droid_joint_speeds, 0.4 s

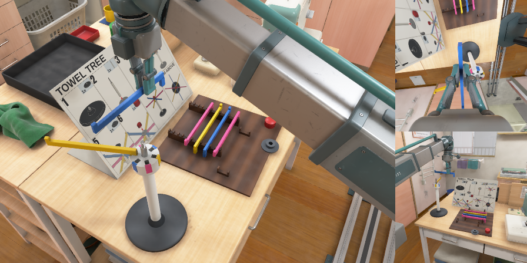R joints 6 107 118 118 -1 -108 -91, 709 -69 370, -2 -1 -100, -100 9 1, 7. Torso joints 706. Camera 360 331 808, 33 -58 -74, -87 -50 0

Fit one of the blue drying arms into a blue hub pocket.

[-0.36, 0.03, -0.029, -0.030, 0.01, -0.03, 0.46, 1.00, 0.000]
